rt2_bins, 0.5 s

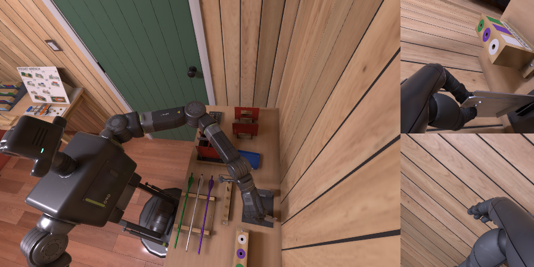R 411 -195 451, 17 98 11, 96 -19 19, 96, tips 15 -12 123, 21 106 124, 4 106 125, -13 107 122, -28 104 102. L 634 112 143, 54 0 -84, -18 98 -11, 0, tips 15 -38 124, 24 -49 125, 6 -54 125, -10 -43 56, -22 -41 51. Base. Camera 590 -54 981, -32 47 -82, 93 33 -17

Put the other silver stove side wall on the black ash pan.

0 128 128 128 128 128 128 0 128 128 128 128 128 128 128 128 128 128 128 128 128 128 128 127 127 122 128 121 156 255 128 128 128 128 128 128 128 128 128 128 128 128 128 128 128 128 128 128
